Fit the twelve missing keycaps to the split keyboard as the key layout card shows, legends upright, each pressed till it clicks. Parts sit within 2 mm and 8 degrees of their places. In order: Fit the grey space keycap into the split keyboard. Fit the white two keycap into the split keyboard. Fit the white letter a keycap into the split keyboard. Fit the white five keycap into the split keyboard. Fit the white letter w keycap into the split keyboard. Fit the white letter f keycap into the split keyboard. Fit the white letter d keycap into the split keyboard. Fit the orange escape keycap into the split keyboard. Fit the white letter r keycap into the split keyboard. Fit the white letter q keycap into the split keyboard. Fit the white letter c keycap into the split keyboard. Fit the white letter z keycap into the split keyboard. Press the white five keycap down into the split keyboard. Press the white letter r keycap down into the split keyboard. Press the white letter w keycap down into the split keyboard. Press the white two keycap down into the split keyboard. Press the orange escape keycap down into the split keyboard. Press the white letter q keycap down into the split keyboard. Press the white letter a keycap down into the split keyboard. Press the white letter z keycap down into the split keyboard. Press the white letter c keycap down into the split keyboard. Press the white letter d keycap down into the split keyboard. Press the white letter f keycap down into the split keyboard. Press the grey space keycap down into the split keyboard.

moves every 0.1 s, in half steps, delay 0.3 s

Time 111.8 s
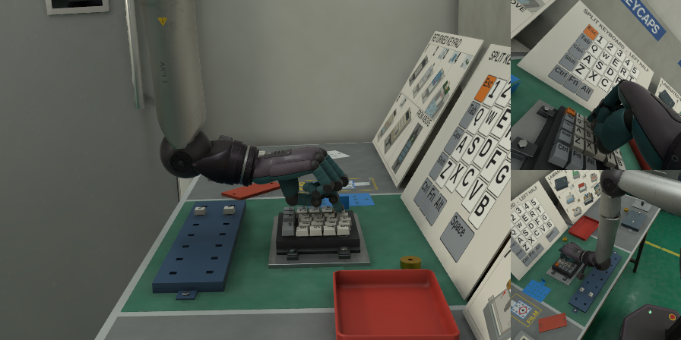C513 R523568479561579497579439495000t521544580i518546624m506543575r490540566l478538560e466458462

R499518497
R499496497
R500480509i500501500
R500480543
R498488569
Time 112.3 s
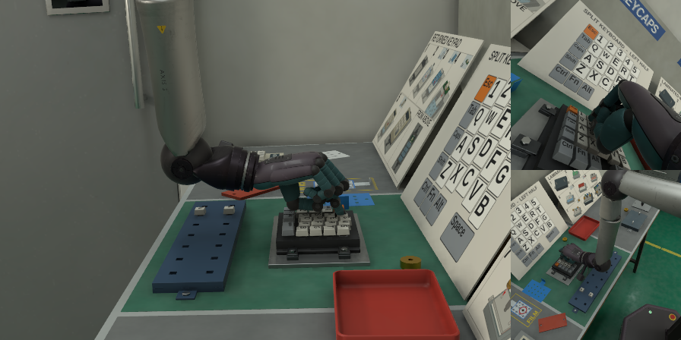C513 R523569479563578497578437495000t521544580i518546624m506543575r490540566l478538560e466461462

R496504559i500501500
R496516534
R497526510
R496528503
R497526501
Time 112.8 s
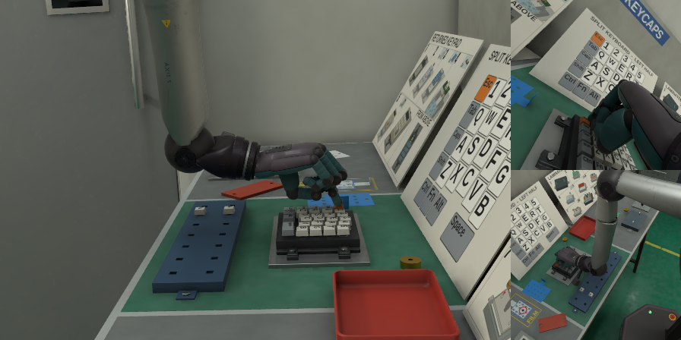C513 R523568488562579497578438495000t521544580i518545624m506543575r490540566l478538560e467459467

R498518499
R498496499i499501500
R494480495e501472485
R477480479500500504500
R463488467500500504500
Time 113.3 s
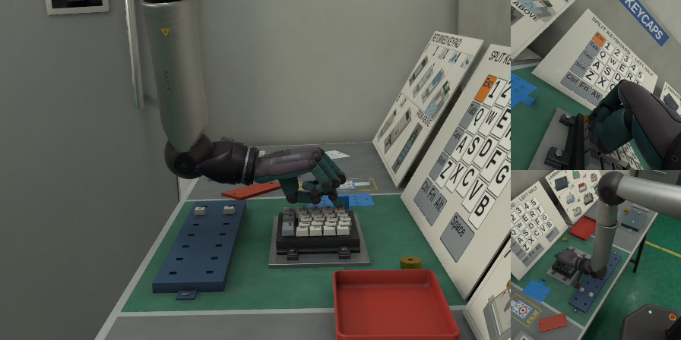C513 R523569489563578497578437495000t521544580i518547624m506543575r490540566l478538560e466462468

R466502471i500501500
R480516483
R492526494
R496528498i500501500
R496526498
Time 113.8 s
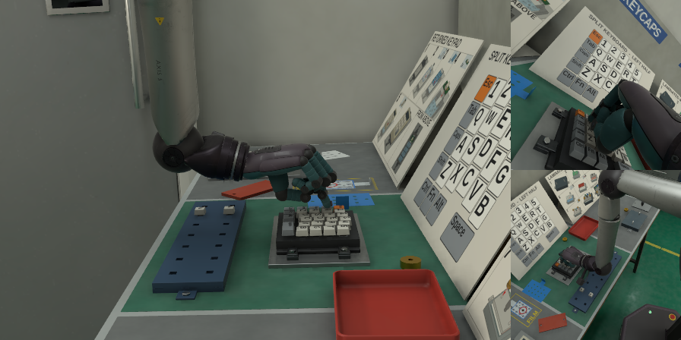C513 R518568485560580497580440495000t521544580i518546624m506543575r490540566l478538560e466458465

R497518496
R497496496i500501500
R499478497
R499476497
hold
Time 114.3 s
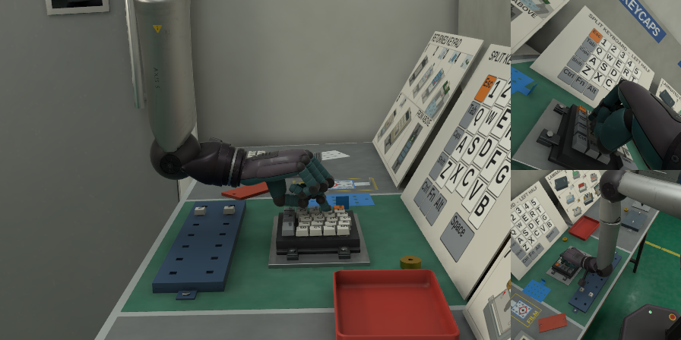C513 R518569485561579497579439495000t521544580i517547624m506543575r490540566l478538560e466461465

Ri500501500
hold
hold
R481502501i500501500
R465504502501500503500
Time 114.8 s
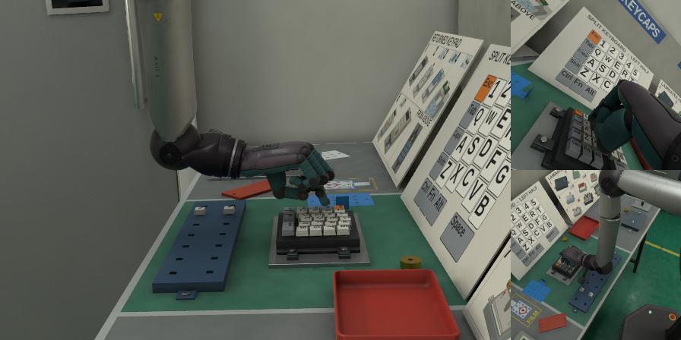C513 R518566484560580497580440495000t521544580i518545624m506543575r490540566l478538560e466457464

R465512502
R479518500i499500500
R491526500
R496530498i500502501
R496526498i500502501
R499522497i500502501
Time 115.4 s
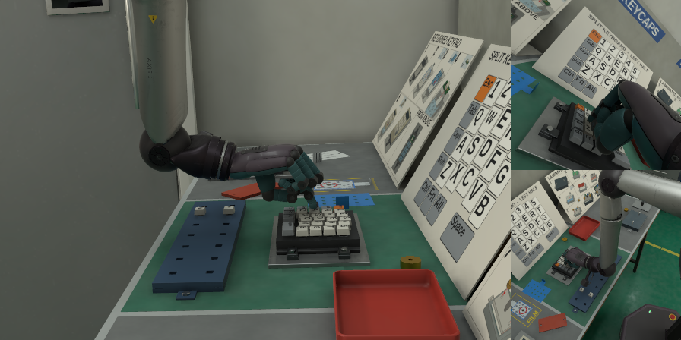C513 R514567485559580497580441495000t521544580i518545624m506543575r490540566l478538560e466458465

R501500498
R499480497
R485478499500500504500i500498499
R469484499500500504500
R466500500
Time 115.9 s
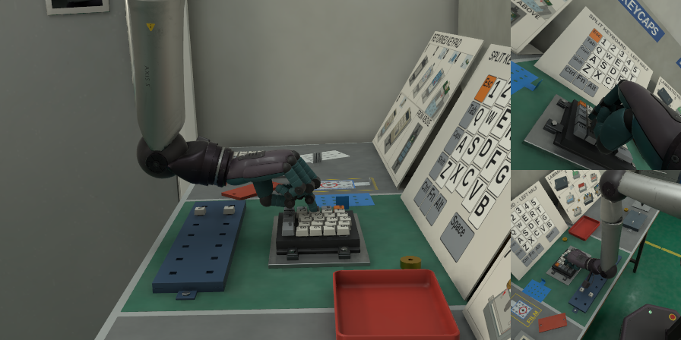C513 R513569485560580497580440495000t521544580i517550625m506543575r490540566l478538560e466460465

R478514500i500499500
R491524500i500498500
R497528501i500499500
R498524499i500499500
R498520499
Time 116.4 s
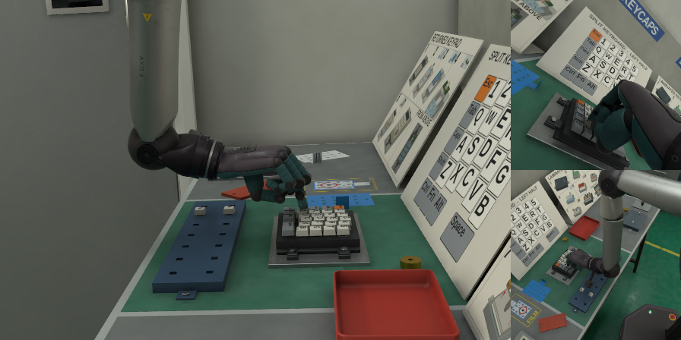C513 R509568485558582497581442495000t521544580i517548624m506543575r490540566l478538560e467457465

R498498499
R499478493e500474487
R504478462i501496499
R507486431
R503502434i500501500
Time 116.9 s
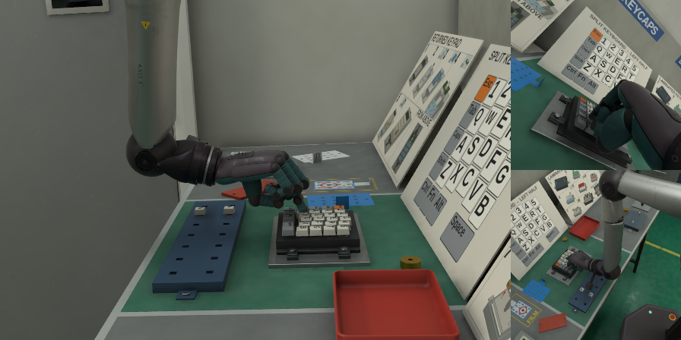C513 R508569485559581497581441495000t521544580i517550625m506543575r490540566l478538560e466459465

R502514458
R499524484
R498528495i500499500
R496526498i500499500
R499520497i500498500
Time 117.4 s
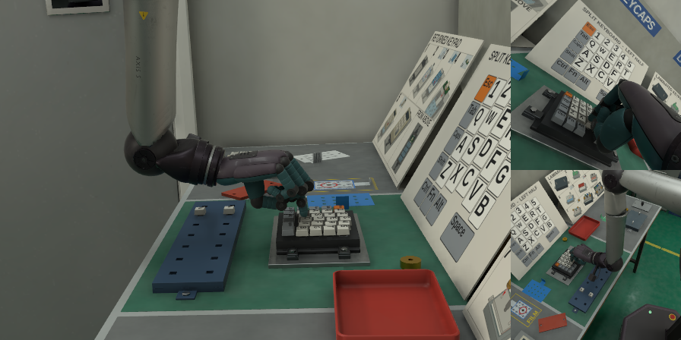C513 R509568476558582497581442495000t521544580i518547624m506543575r490540566l478538560e466457459

R502500496499500502500
R505480496
R521478495498500499500
R533486497i500497499
R528502499i500500501
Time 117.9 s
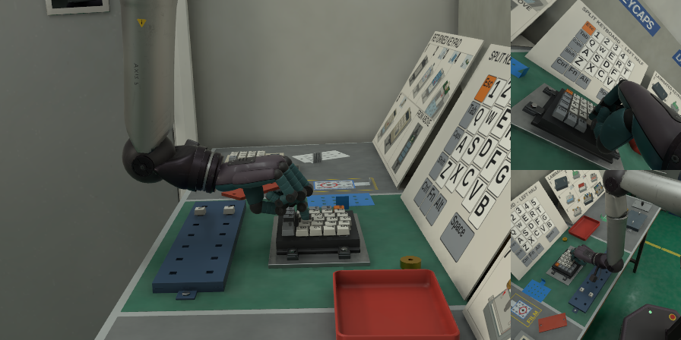C513 R509569476559581497581441495000t521544580i517550625m506543575r490540566l478538560e466459460

R516514499
R505524498501500498500
R501526498
R498526499
R498520499
